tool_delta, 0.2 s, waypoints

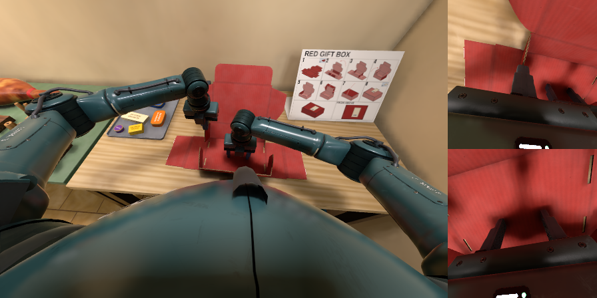R 59 517 337, 1 99 10, 99 0 -11, 65. L -73 429 417, 3 98 19, 99 0 -12, 0. Base. Head 7 55. Camera 533, 0 81 58, 100 0 0

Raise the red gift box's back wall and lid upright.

R498501511500500500501 L470499519501498500500 B500500500
